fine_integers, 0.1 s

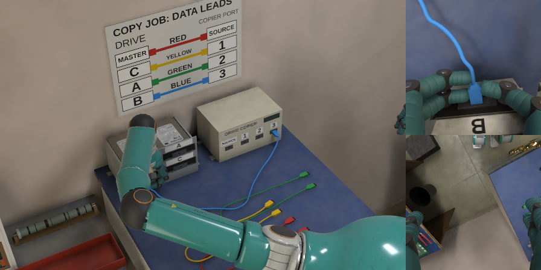R 334 -163 324, 0 0 -100, 0 100 0, 126, tips 0 -75 146, 12 74 147, -12 74 147. L 482 550 31, 8 3 -100, -25 97 1, 8, tips 0 15 129, 12 -9 130, -12 -11 130. Base. Camera -852 406 1290, 78 -1 -63, -4 -100 -4
33423,-16296,32403,26,31412,35,12610,0,-7488,14559,1151,7362,14674,-1151,7362,14674,48217,55046,3081,-3876,30330,325,796,0,1541,12921,1151,-874,12990,-1152,-1056,12951,0,0,0

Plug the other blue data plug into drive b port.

33430,-16333,32397,25,31412,39,12610,0,-7487,14560,1151,7360,14675,-1152,7360,14675,48245,54857,3004,-3828,30361,283,2597,0,2155,13049,1151,-2274,12990,-1151,-2156,13051,-15,-14,0
